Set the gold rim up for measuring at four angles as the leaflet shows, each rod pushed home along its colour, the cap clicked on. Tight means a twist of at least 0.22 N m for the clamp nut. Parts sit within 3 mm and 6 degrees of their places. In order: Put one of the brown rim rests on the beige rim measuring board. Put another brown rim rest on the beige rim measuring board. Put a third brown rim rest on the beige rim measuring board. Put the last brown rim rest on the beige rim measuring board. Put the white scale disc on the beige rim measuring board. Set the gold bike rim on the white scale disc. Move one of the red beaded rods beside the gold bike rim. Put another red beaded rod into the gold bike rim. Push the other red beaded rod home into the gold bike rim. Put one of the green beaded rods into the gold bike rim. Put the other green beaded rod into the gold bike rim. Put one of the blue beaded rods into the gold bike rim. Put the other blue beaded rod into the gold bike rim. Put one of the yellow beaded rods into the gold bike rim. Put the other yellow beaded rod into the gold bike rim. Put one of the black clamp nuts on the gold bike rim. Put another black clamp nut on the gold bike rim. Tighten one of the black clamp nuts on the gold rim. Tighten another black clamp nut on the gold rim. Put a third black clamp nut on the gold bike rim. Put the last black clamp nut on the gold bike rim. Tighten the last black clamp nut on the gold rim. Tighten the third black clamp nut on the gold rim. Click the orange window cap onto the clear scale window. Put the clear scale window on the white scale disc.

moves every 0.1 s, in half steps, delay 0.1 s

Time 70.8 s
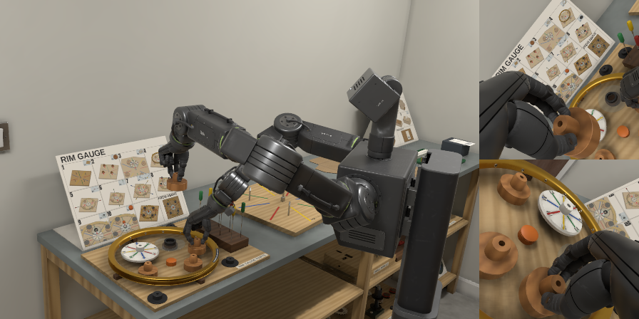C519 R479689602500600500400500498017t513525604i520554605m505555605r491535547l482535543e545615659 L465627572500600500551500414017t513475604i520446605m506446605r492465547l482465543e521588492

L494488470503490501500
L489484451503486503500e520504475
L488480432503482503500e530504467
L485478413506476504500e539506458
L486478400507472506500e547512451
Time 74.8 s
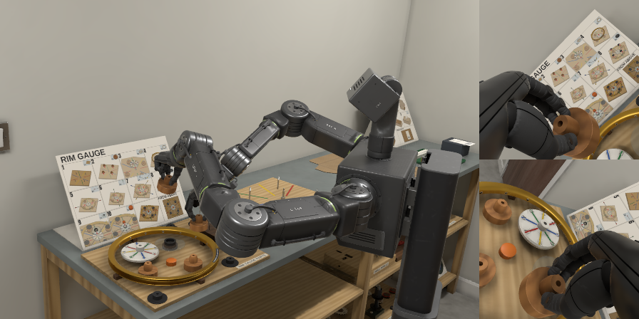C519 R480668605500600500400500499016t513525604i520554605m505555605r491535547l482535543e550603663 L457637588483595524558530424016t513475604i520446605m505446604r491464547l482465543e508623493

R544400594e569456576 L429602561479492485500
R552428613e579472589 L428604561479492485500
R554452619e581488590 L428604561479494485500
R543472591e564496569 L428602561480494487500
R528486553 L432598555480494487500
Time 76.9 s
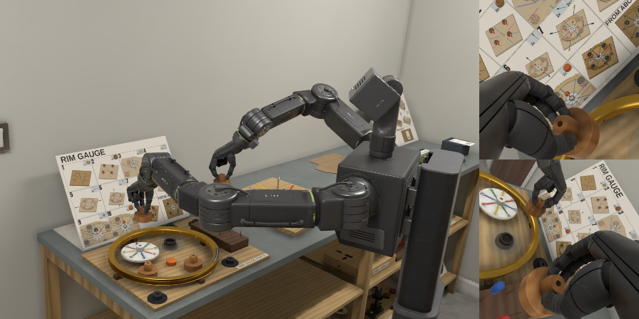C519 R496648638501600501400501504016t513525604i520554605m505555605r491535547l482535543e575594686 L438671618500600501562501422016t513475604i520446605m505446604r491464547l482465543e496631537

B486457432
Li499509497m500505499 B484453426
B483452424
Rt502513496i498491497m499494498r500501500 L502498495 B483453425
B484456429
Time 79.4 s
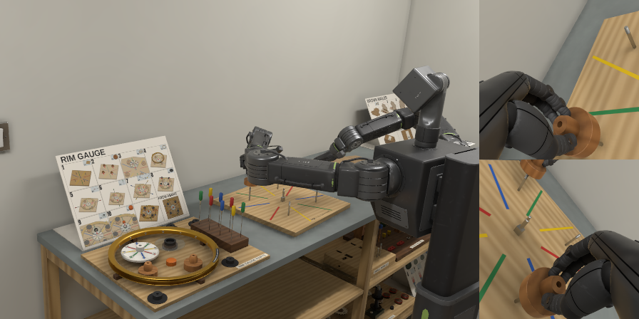C519 R585674719500600500413500548016t512525604i519554605m504554605r491536547l482535543e676608723 L520674713499600500527500404016t512475604i520446605m505446605r491464547l482465543e525632614

hold
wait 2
R501498497
R500496496 L500498496t503486496m500506498
hold
hold
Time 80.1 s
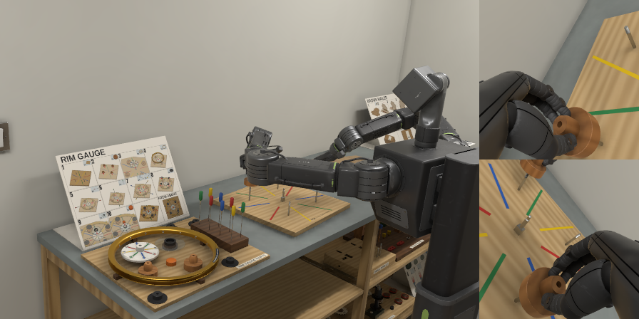C519 R585674718500600500413500549016t512525604i519554605m504554605r491536547l482535543e677608723 L520674713499600500527500404016t513475604i520446605m505446605r491464547l482465543e525632614

hold
hold
R501502497498500501500 L504500499
R499506496 L503504497
R498508494496500501500 L503510497501500502500
R498512494 L501512497
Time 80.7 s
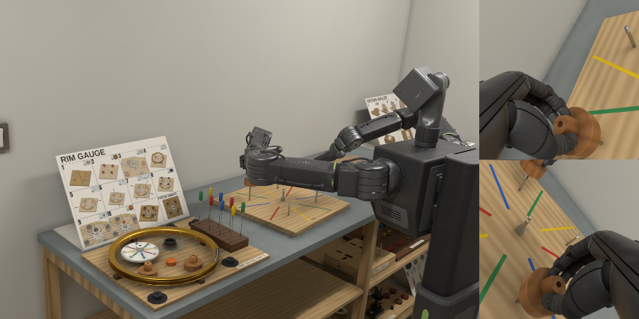C519 R585675718500600499413500549016t512525604i519554605m504554605r491536547l482535543e676608724 L520675712499600500527500404016t513475604i520446605m505447605r491464547l482465543e524632614

R499512496 L501514497
R501514497 L501514497501500502500
R501514497 L501514497
R501514497 L501514497
R501514497 L501514497
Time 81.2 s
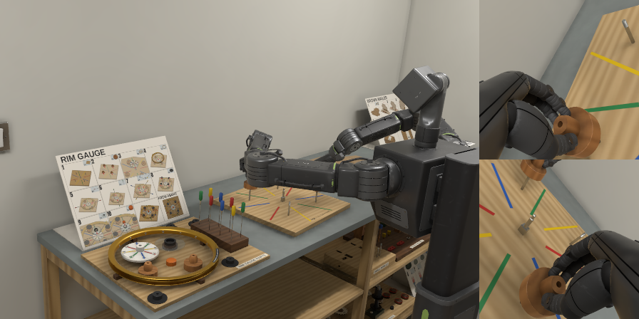C519 R584677718499600498413500549016t512525604i519554605m504554605r491536547l482535543e676610724 L520678712498600500527501404016t513475604i520446605m505447605r491464547l482465543e524633614

R502514499 L501514497
R502514499 L502514499
R502514499 L504514499
R501514497 L504514499
R501516497 L501514497
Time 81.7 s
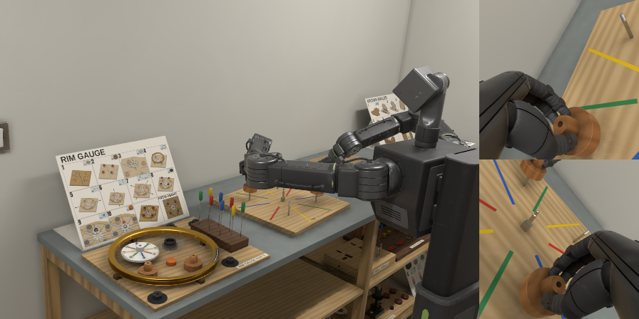C519 R584680718499600498413500548016t512525604i519554605m504554605r491536547l482535543e675612724 L520681712498600500527501404016t513475604i520446605m505447605r491464547l482465543e525635614

R501516497 L501514497
R502514499 L501514497
R504514499 L501514497
R504514499t500514496m501495499 L501514497
R503514497 L501514497
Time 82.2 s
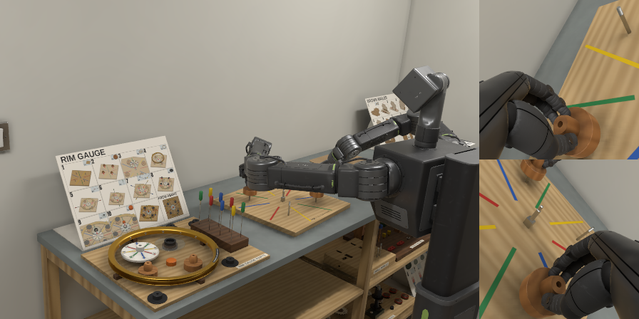C519 R584684718499600498413500548016t512525604i519554605m504554605r491536547l482535543e675614725 L520684712498600500527501404016t513475604i520446605m505446605r491464547l482465543e525636614

R501514497e494502500 L503514497
R501514497 L504514499
R501514497 L503514497
R501514497t503514495 L501514497
R501514497 L501514497
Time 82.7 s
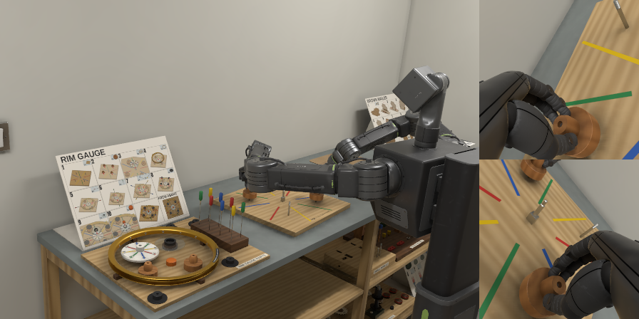C519 R584687718499600498413500549017t511525604i519554605m505555605r491536547l482535543e674615725 L520687712498600501527501404016t513475604i520446605m505446605r491464547l482465543e525638614

R502514499 L502514499
R501514497 L504514499
R501514497 L504512499
L503508497
hold
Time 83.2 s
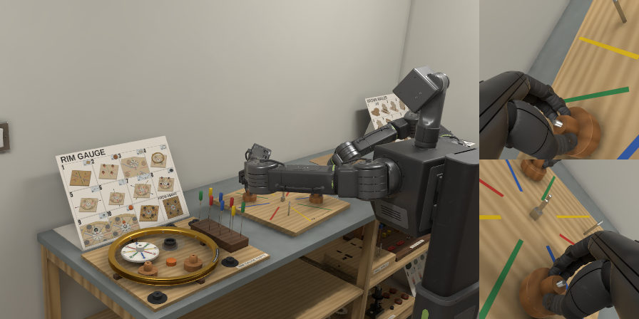C519 R584690718499600498413500548017t511525604i519554605m505555605r491536547l482535543e673617725 L520690712498600500527501404016t513475604i520446605m505446605r491464547l482465543e525639614

Rt503513496m499493497
hold
hold
Rt502509498i500494499m500496499 Lt501491497i498506498m500504498
Rt500502500i500499500m500499500 Lt500498500i500501500m500501500
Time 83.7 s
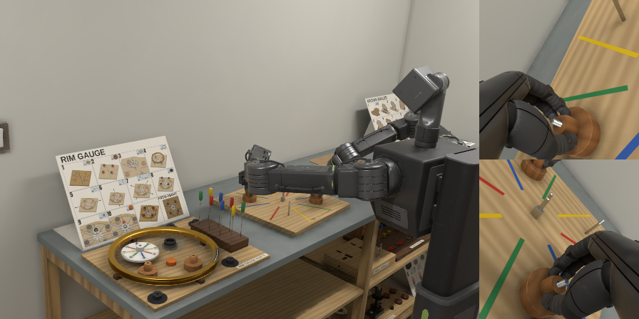C519 R584690718499600498413500548016t512525604i519554605m504554605r491536547l482535543e673617725 L520691712498600501527501404016t513475604i520446605m505446605r491464547l482465543e525640614

Rt499500500i500501500m500501500 Lt500501500i500499500m500499500
Rt500499500i499502500m500502500 Lt500501500m500499500
Rt500498500i500502500m500502500 Lt500502500i500499500m500498500
Rt500498500i500502500m500503500 Lt500503500i500498500m500498500
R502500499t500494500i500506500m500507500r500500501l500500501 Lt500507500i500493500m500493500r500500501l500500501
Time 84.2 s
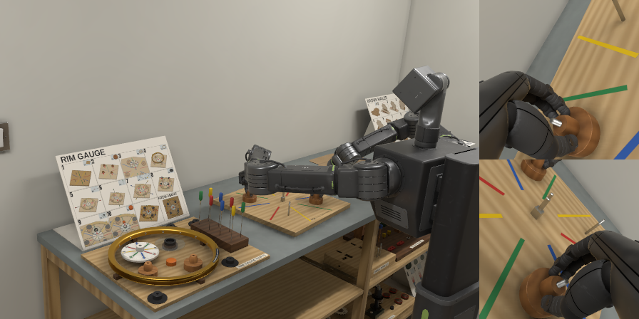C519 R584690718499600498413500548021t512523604i519556605m504557605r491536547l482535543e673617725 L520691712498600500527501404021t513477604i520444605m505444605r491464547l482465543e525640614

Rt500493500i500507500m501507500r500499504l500499503 Lt500507500i500492500m500493500r500502505l500501503
Rt501494500r500499503 Li500495500r500501504l500501502
Rr500499505l501498503 Lt500503500r501502504l501501504
Ri501501500r500499504l501499503 Lr500501504
Rr500499504l501499502 Lr500500504l500500502
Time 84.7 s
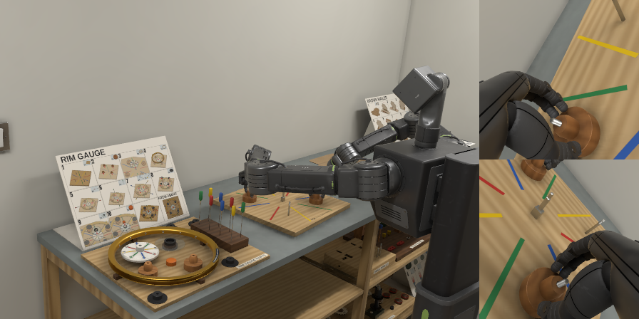C519 R584691718499600498413500548036t512515604i519564605m505564605r491535551l482533546e673617725 L520691712498600500527501404036t513484604i520436605m505436605r491466551l482466546e525640614

R501488497r500500502 L500490500l500500501
R499460498r500500501l500500501 L500466500l500500501e499478507
R492426497500502500500l500500501 L493442509r500500501
R476398494500504500500 L478430530l500500501
R460382490502506499500l500500501e472434483 L459432553
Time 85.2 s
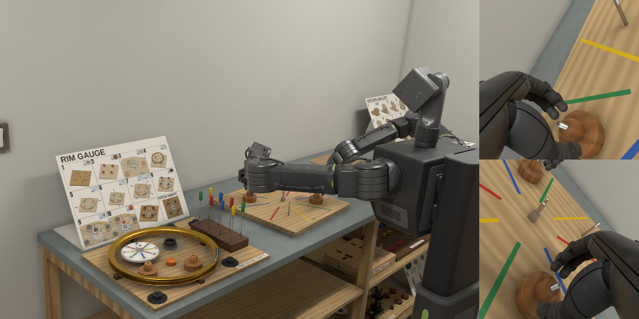C519 R584686718499600498413500549037t513515604i520564605m505564605r492534555l482532549e674615725 L520687713498600500527501404036t513485604i520436605m505436605r492466555l482467549e525637614

R448378488502508499500e459430478 L443440572
R440374490502508499500e453430474 L442450575
R439374488500508500500e450440472 L459466553
R445384487500508500500e455448473
R463418489e466464479
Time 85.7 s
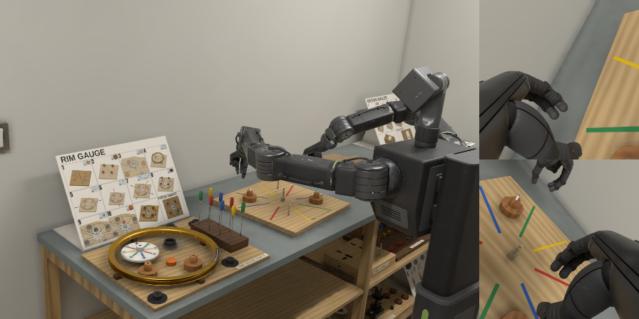C519 R574663717500600499415500553037t513515604i520564605m505564605r492534555l482532550e667602721 L510676725498600500527500404036t513485604i520436605m505436605r492466556l482467549e532632629

R479454491
L502498499
R500494500
hold
hold
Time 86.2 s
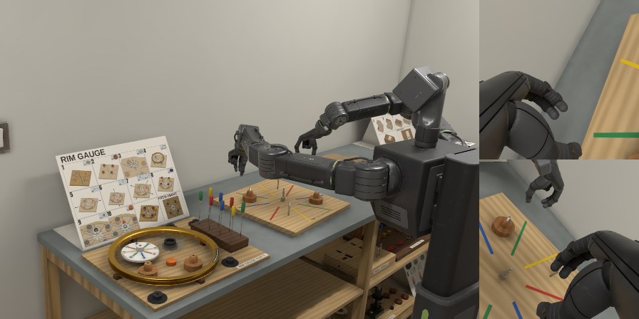C519 R569653715500600499417500555037t513515604i520564605m505564605r492534555l482532550e663597718 L510675726498600500527501404036t513485604i520436605m505436605r492466556l482467549e533632630

hold
hold
L502498495
hold
hold
hold
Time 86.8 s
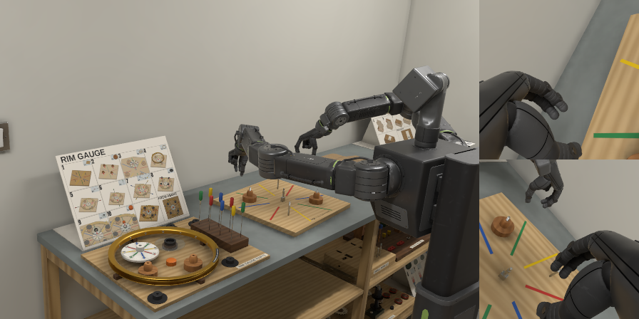C519 R569653715500600499417500555037t513515604i520564605m505564605r492534555l482532550e663597718 L510675726498600500528501404036t513485604i520436605m505436605r492466556l482467549e533632630

hold
B500503504
B500508514
B499516527
B498523540
B497531551
